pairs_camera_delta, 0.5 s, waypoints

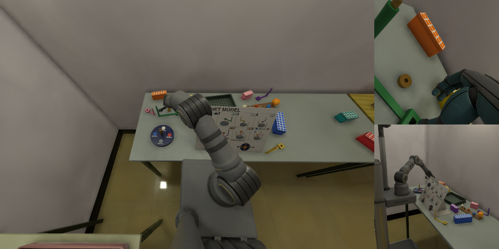R -85 -121 881, 20 48 86, -16 -85 51, 42, tips 13 12 104, 18 66 105, 3 67 105. Base. Camera 752, 0 -52 -86

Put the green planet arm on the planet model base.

position x=+11 y=+25 z=+15 rotation rx=+0.0 ry=+0.1 rz=+0.0 grip=+1 thumb thumb_x=+0 thumb_y=+0 thumb_z=+0 index index_x=+0 index_y=+0 index_z=+0 middle middle_x=+0 middle_y=+0 middle_z=+0 | base forward=+0 left=+0 turn_left=+0.0
